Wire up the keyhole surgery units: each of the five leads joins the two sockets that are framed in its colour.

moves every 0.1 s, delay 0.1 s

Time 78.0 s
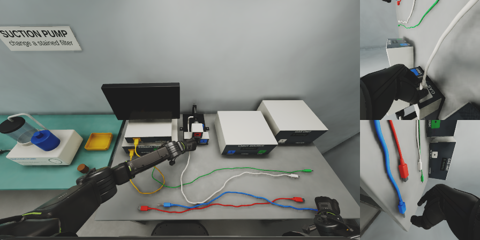C550 R654672274575565488516500599015t512520604i513559605m505536562r492534556l482533550e626573230 L512673353495567574400490502001t518468603i513447606m506462553r491464547l482465543e436615281 E500550

hold
R503507503500501499500 L497501505t499474486i506531483
R506515504500502499500 L498500501t499476488i505529485
R507522504500502500500 L498500498t499478489i505528487
R505524502500502500500 L498500496t499479490i505526488
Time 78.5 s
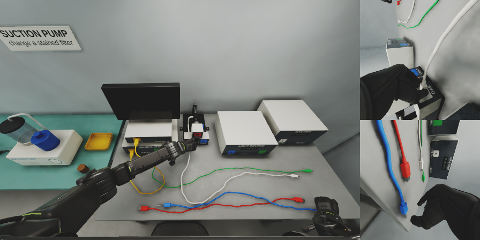C550 R656675274575564487517500598015t512520604i513559605m505536562r492534556l482533550e625576228 L512673352495567574400490502001t518468603i513447605m506462553r491464547l482465543e436615280 E500550

R503522500 L498500496t498479491i504525489
R501518499500501500500t501503500i500498500 Lt499484494i503519493
R499512499t501505500i500496500 L498499498t500494498i501507498
R499507499t500505500 L498499500t501500500i500499500
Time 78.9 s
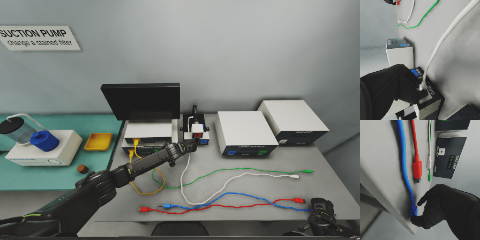C550 R657682273575564485519501598013t513521604i513558605m505536562r492534556l482533550e621584224 L512673351495567574400490502002t516469604i513447606m506462553r491464547l482465543e435616278 E500550

Rt500504500i500496500 L498498499t501501500
Rt500503500i500496500 L499498498t501502500i500499500
Rt500504500i500496500 Lt500503500i500499500
R499500498i501495500 Lt500507500i501496499m500500501r500501501l500501501
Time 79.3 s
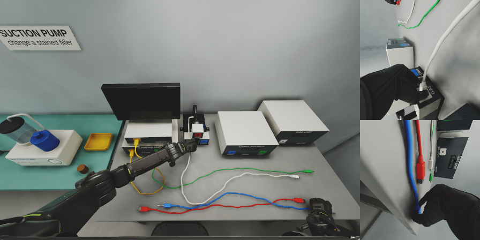C550 R657683274575564485519500598007t512526604i512555606m505536562r492534556l482533550e620586224 L512673351495567574400490502005t517470604i512443606m506462553r491464547l482465543e436616278 E500550

Rt501504500i501494500 Lt498509500i501494499m500501505l500500502
Rt501500500i500497499 Lt497508500i500496499m500502506r500502505l500501503
Rt501508497i502489496m500500499r500500499l500500499 Lt497505501i500499500m500501506r500501504l501502503
Rt502516494i504481493m500500497r500500497l501500498 Li500501500m499500505l501501504
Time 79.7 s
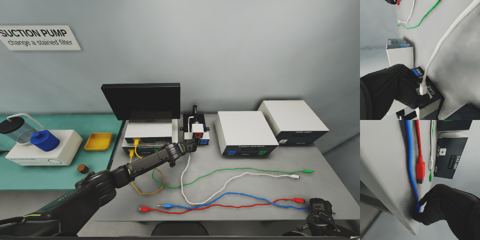C550 R657683273575564485519500598005t512527605i513554606m505536562r492534556l482533550e620586224 L512673351495567574400490502016t515479604i513438605m506464558r492466550l482466545e436616278 E500550

Rt502522491i504478490 Lr500500502l500500503
Rt502520492m500500497r500500498l501500498 L499499499t499501500
Ri503478490m500500497r500500498l501500498 Lm500500501r500500502l500500501
Rt503519492r500500498
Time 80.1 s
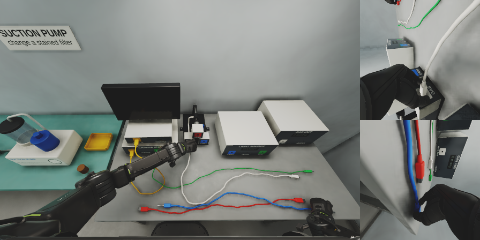C550 R657683274575564485519500598002t512529604i515552605m505536559r492534553l483533548e621586224 L512673351495567574400490502018t513481605i513439605m505464562r492466553l482466549e436616278 E500550

Rt504520492m500500497r500500498l500500498 Lr500500502
Rt504518493i504481493r500500498l500500498 Ll501500501
R499496499t504520492i504479492m500500497r500500498 L499496495
R497489500i503479491r500500498l500501498 L500490489r500500501
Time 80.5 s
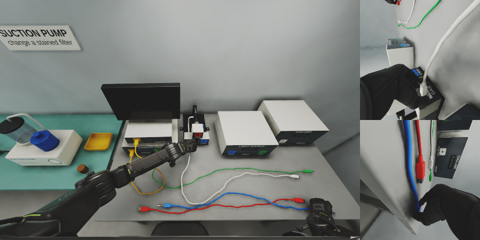C550 R657683274576564485519500598002t513529604i515552605m506537556r492534550l483533545e621586224 L512673351495567574400490502018t513482605i513439605m505464562r492466555l482467550e436616278 E500550

R495477501m500501498r500501498 L501482480
R493461503499498500500t503514495i501485494 L501472471
R488449504498493500500t503508498i497491497m500501499l500501499 L499464464
R482441506497487500500t504511497i498488496r499501499 L494456460
